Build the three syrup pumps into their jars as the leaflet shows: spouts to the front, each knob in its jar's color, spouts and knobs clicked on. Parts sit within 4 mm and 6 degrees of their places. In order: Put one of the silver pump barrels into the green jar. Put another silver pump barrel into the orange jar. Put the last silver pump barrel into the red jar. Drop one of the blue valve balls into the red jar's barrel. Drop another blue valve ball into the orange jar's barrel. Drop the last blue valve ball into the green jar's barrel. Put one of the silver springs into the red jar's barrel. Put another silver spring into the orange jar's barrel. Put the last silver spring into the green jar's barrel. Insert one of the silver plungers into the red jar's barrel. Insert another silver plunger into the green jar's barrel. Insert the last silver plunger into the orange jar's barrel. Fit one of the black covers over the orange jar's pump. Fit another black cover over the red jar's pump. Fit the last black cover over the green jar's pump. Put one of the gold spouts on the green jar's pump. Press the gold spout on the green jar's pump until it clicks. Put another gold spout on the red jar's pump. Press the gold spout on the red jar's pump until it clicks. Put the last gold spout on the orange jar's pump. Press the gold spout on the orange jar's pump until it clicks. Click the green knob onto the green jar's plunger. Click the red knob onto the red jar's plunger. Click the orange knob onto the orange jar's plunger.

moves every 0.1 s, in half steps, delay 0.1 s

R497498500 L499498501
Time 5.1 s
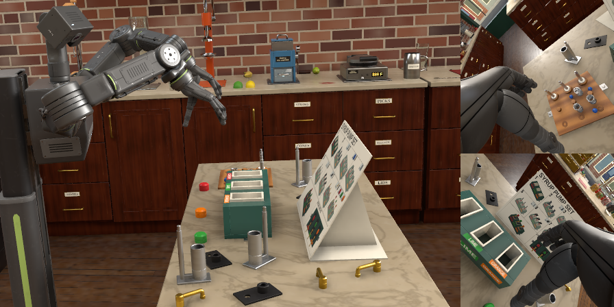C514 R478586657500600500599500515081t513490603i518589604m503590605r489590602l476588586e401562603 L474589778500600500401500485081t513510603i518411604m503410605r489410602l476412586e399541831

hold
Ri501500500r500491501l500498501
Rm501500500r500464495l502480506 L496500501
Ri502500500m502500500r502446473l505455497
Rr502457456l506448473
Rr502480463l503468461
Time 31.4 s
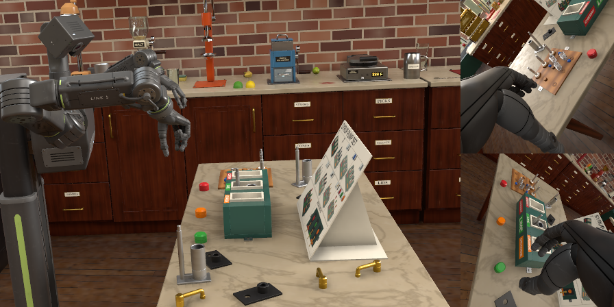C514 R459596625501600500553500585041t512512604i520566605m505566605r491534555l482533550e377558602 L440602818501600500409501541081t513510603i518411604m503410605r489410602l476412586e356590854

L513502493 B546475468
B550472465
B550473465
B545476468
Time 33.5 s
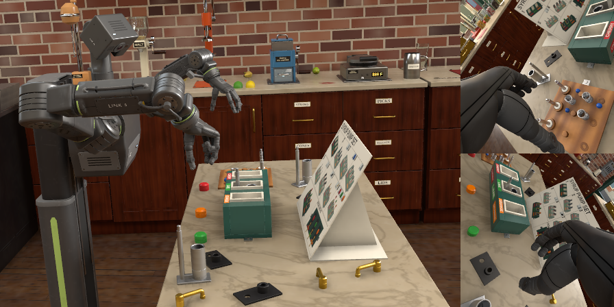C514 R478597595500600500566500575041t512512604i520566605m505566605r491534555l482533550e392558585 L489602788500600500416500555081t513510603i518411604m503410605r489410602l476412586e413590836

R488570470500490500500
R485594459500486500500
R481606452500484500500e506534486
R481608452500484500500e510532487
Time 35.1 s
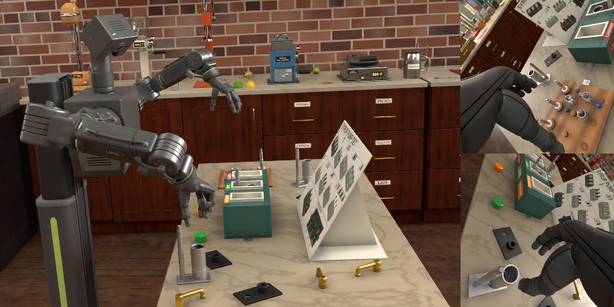C514 R474628582500600500555500584046t512510604i520569605m505569605r491534555l482533550e394569581 L489602788500600500416500555081t513510603i518411604m503410605r489410602l476412586e413590836

R499574501499498499500
R497572500
R497560500
R497548500
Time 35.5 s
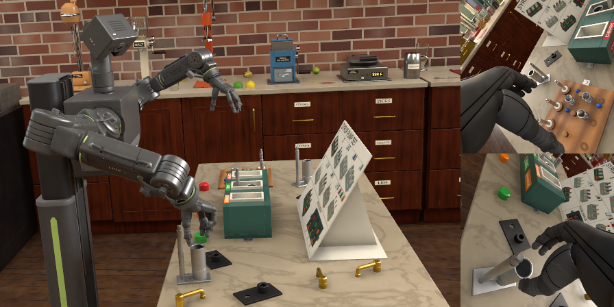C514 R474640582500600500554500584046t512510604i520569605m505569605r491534555l482533550e396573580 L489602787500600500416500555081t513510603i518411604m503410605r489410602l476412586e413590836

R497528503
hold
hold
R499500501
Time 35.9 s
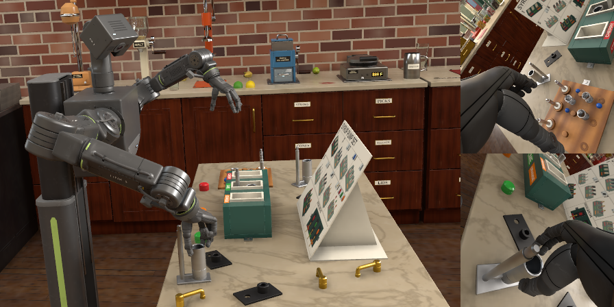C514 R474645582500600500554500584046t512510604i520569605m505569605r491534555l482533550e397575579 L489602787500600500416500555081t513510603i518411604m503410605r489410602l476412586e413590836

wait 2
Rt500506500i500495500m500495500
R497498500
Ri500495500m500495500
Rt500504500i500495500m500495500
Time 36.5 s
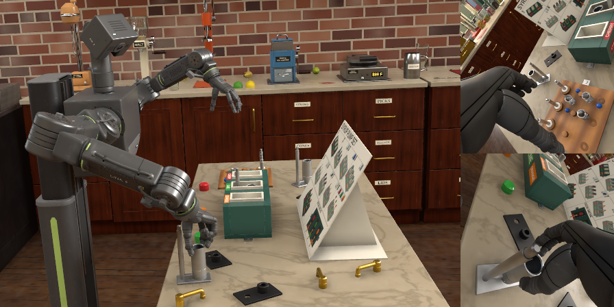C514 R474645582500600500554500584039t512514605i520565605m505565605r491534555l482533550e397575579 L489602787500600500416500555081t513510603i518411604m503410605r489410602l476412586e413590836

Rt500504500i500495500m500495500
Rt500504500i500495500m500495500
Rt500499500i500495500m501495500
Rt500504499i499498499m500498499
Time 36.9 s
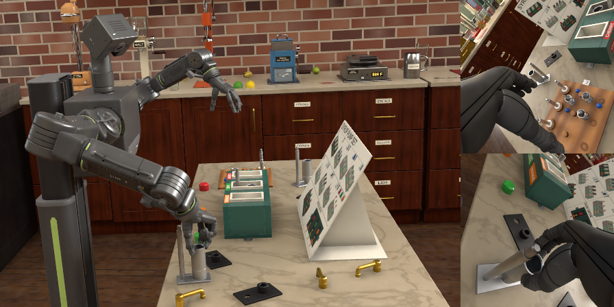C514 R474645582500600500554500584030t512516605i520559606m505559606r491534555l482533550e397575579 L489602788500600500416500555081t513510603i518411604m503410605r489410602l476412586e413590836

Rt501514497i499494499m500495498r500500498l501500499
Rt502524494i499491498m500492497l501500498
Rt502525492i499489497m500490496r500500497
Rt502525492i498487496m500488496l501500498
Rr500500498l501500498
Rr500500498
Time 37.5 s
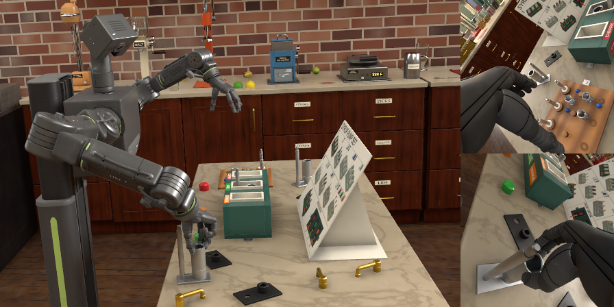C514 R474645582500600500554500584027t512519604i520559605m505558605r491534552l483533547e397575579 L489602787500600500416500555081t513510603i518411604m503410605r489410602l476412586e413590836

Rr500500498l500500498
hold
R499494501r500500498l500500498
R500478503
R501458507
R507438521t503524492r500501498l500501499
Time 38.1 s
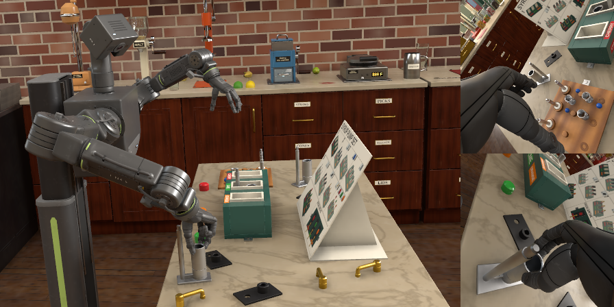C514 R474644582500600500554500584027t512519604i520559605m505558605r492534549l482533544e397574579 L489602787500600500416500555081t513510603i518411604m503410605r489410602l476412586e413590836

R515426541501502501500
R524430563501504501500
R533440577504506501500e510488502
R535454586
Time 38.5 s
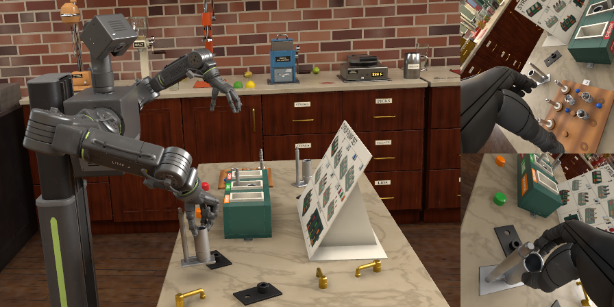C514 R476634588500600500555500584027t513519604i520559605m505558605r492534548l482534543e396572580 L489602787500600500416500554081t513510603i518411604m503410605r489410602l476412586e413590836

R538462591504506501500
R536466593503506500500
R538466594504506499500
R538468594504506499500
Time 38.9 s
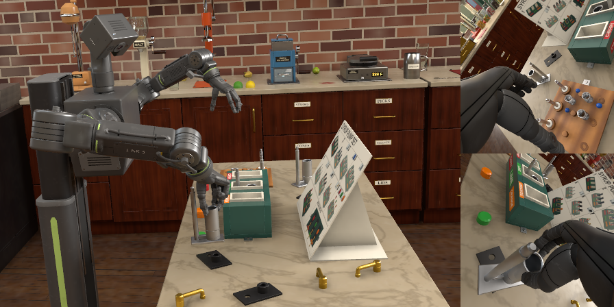C514 R483627602499600502558499582027t513519604i520559605m505558605r492534548l482534543e399572579 L489602787500600500416500555081t513510603i518411604m503410605r489410602l476412586e413590836

R538468594504506499500
R539468593506506500500
R539468593
R538468591504506499500
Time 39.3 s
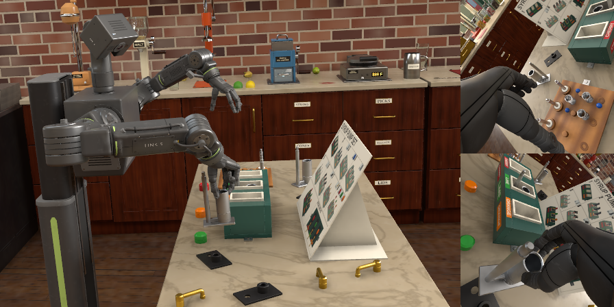C514 R490622618499600503560498580027t513519604i520559605m505558605r492534548l482534543e407581578 L489602788500600500416500554081t513510603i518411604m503410605r489410602l476412586e413590836

R539468590504508499500e599612522
R539466593504508499500e600572529
R539466595503506500500e600538532
R539466595503506500500e596514533
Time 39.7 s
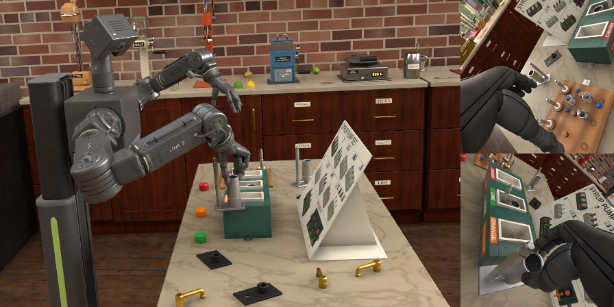C514 R496618633499600506563496578027t513519604i520559605m505558605r492534548l482534543e422600580 L489602787500600500416500555081t513510603i518411604m503410605r489410602l476412586e413590836

R538470594e586500531
R536478593504506499500e577488531
R534488587e567484530
R526506564504504499500e543484519
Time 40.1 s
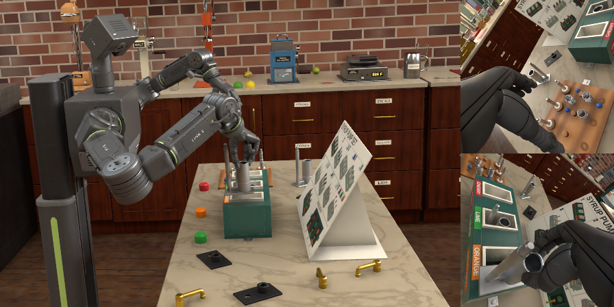C514 R503613648499600507565496576027t513519604i520559605m505558605r492534548l482534543e437602585 L489602788500600500416500554081t513510603i518411604m503410605r489410602l476412586e413590836

R515520541e521494510
R505522517
R500514506
hold
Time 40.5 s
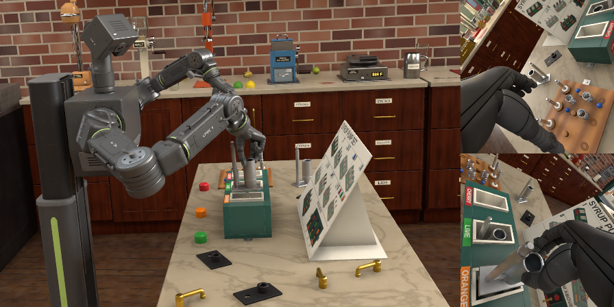C514 R507615657499600508567494574027t513519604i520559605m505558605r492534548l482534543e443600588 L489602788500600500416500555081t513510603i518411604m503410605r489410602l476412586e413590836

hold
hold
hold
R497498497501500499500
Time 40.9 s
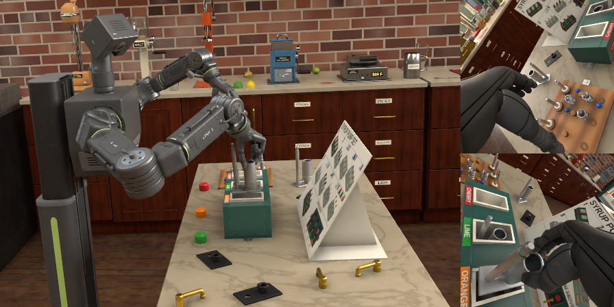C514 R507616658499600509567494574027t513519604i520559605m505558605r492534548l482534543e443600588 L489602788500600500416500555081t513510603i518411604m503410605r489410602l476412586e413590836

R497502494504500496500
R499506493507498493500
R499510493
R497512494
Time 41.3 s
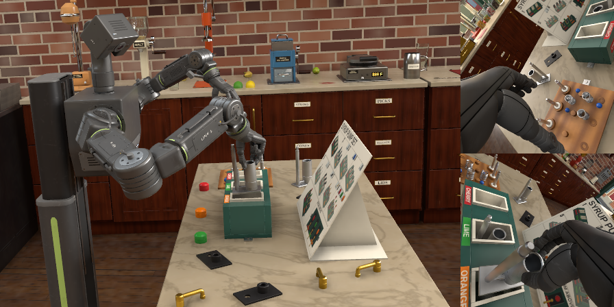C514 R507617657501599510566491574027t513519604i520559605m505558605r492534548l482534543e441601587 L489602788500600500416500555081t513510603i518411604m503410605r489410602l476412586e413590836

R496512496
R493508496
R492504494
R493504496499500501500
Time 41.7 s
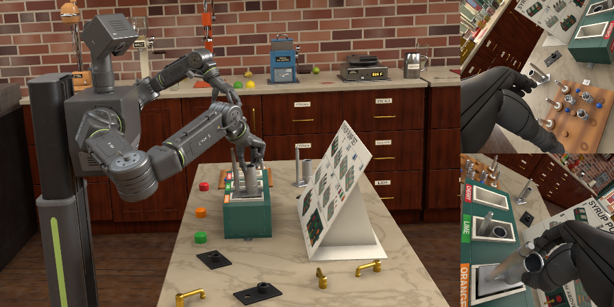C514 R507619656502599512566489575027t513519604i520559605m505558605r492534548l482534543e439601586 L489602788500600500416500555081t513510603i518411604m503410605r489410602l476412586e413590836

R496506499496500504500
R501510501494500506500
R504510504494500506500
R501506504496500504500
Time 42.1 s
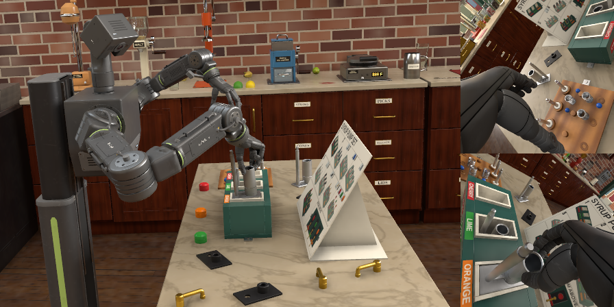C514 R507620656501599510566492575027t513519604i520559605m505558605r492534548l482534543e439601586 L489602788500600500416500555081t513510603i518411604m503410605r489410602l476412586e413590836

R500502503
hold
hold
R501508501497500503500
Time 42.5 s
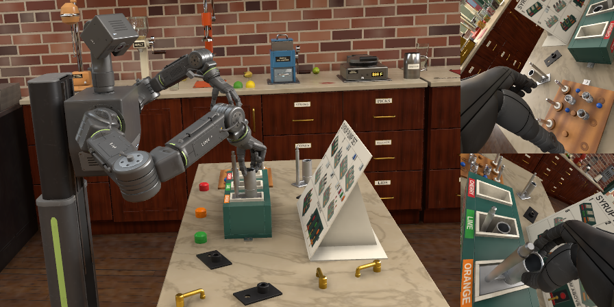C514 R507621656499600508566494575027t513519604i520559605m505558605r492534548l482534543e441602587 L489602788500600500416500555081t513510603i518411604m503410605r489410602l476412586e413590836

R504518504494500506500
R504530507493500507500
R504536507493500507500
R501546504
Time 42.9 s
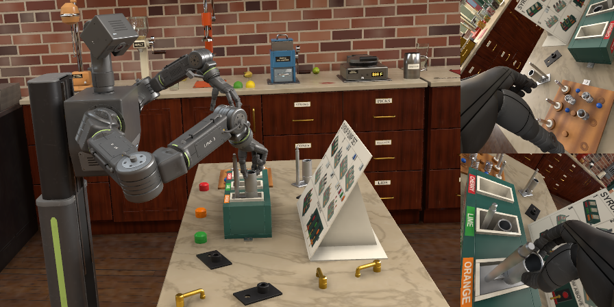C514 R508624657497600506566498575027t513519604i520559605m505558605r492534548l482534543e442603588 L489602788500600500416500554081t513510603i518411604m503410605r489410602l476412586e413590836

R500552503
R497550500
R499542499
R497528500
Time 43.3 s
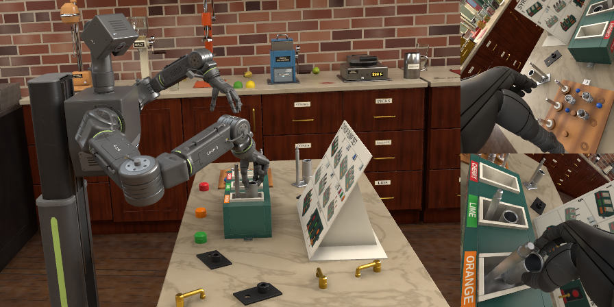C514 R508632658494600504566501575027t513519604i520559605m505558605r492534548l482534543e443606589 L489602788500600500416500555081t513510603i518411604m503410605r489410602l476412586e413590836

Rt502524492i499488497m499488496r500501499l500501499
R497502500
hold
hold
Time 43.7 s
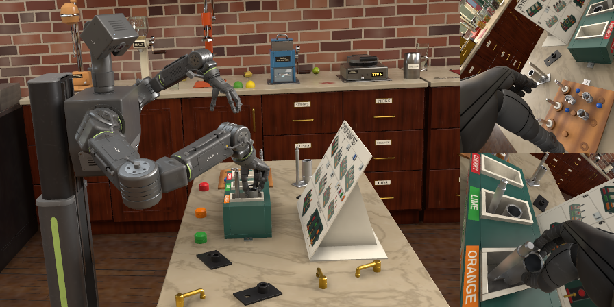C514 R508636658495600504566501575027t513519604i521559605m504558605r492535547l482535543e442607589 L489602788500600500416500555081t513510603i518411604m503410605r489410602l476412586e413590836

R499498499t501512497i499494499m500494498
Rt500499500i499500500m500499500
Ri500501500m500501500
Rt500499500i500502500m500502500
Rt500499500i500502500m500503500
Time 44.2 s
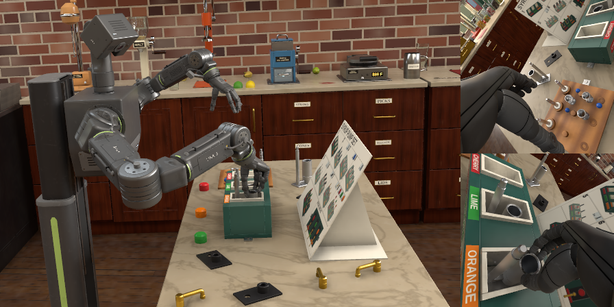C514 R508636657495600504566501575029t513517605i521560605m504559605r492535547l482535542e442607589 L489602788500600500416500555081t513510603i518411604m503410605r489410602l476412586e413590836

Rt500494500i500507500m500507500r500500501l501498502
Ri500505500m501506500r500499505l500499504
Ri499504500l500499503
Rt500499500l500499505
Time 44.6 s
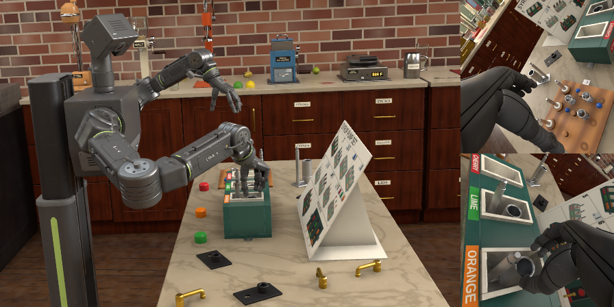C514 R508636657495600504566501575040t513513605i521566606m505565605r492534550l482533545e442607589 L489602788500600500416500555081t513510603i518411604m503410605r489410602l476412586e413590836

Rr500500502
Rr500500502
hold
Rr500500502l500500501
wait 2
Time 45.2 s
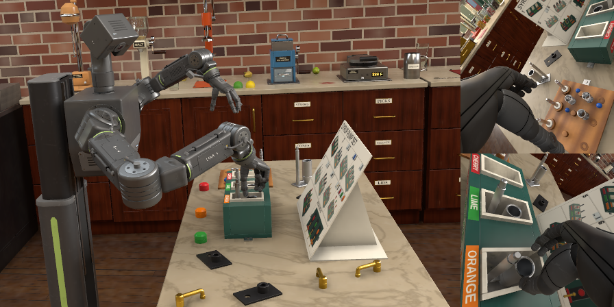C514 R508636657495600504566501575042t513512605i520566606m505566605r492534554l482532550e442607589 L489602788500600500416500555081t513510603i518411604m503410605r489410602l476412586e413590836

Rr500500501
Li501500500r500507501l500501501
Lm501500500r500532497l501517506
Li502500500m502500500r501553476l505544499
Lr502546460l506553476
Lr501523459l504535460
